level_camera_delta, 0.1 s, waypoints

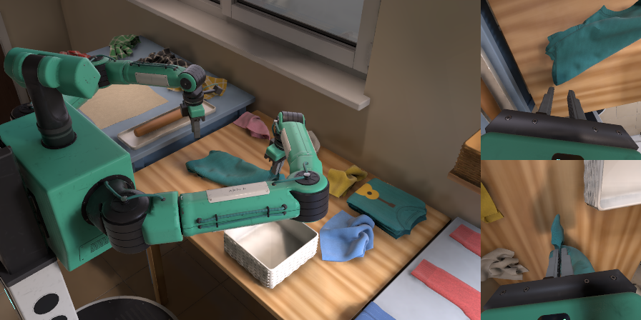R 118 987 1192, -14 98 15, -73 0 -68, 4. L -157 938 1342, 0 100 -1, 30 -1 -95, 27. Base. Camera 1114, 0 62 78, 100 0 0

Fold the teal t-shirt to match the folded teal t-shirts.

R500500500501500501502 L524515510500519500500 B500500500
